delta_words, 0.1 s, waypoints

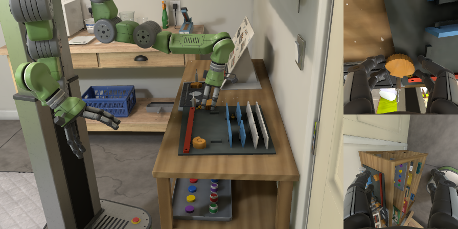R -255 511 965, 60 80 -2, -80 60 -1, 126, tips 18 -74 147, 18 74 147, -18 74 147, -18 -74 147. L 120 603 1390, -21 98 5, -24 0 -97, 70, tips 19 43 147, 18 -43 147, -18 -43 147, -18 43 147. Base. Camera 640, -3 42 91, 100 6 0

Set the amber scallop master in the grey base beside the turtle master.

R down 1 away 1 tipaway 0i500500500 L up 1 tipaway 0 close 10t500495500i500505500m500505500r500495500 B500500500
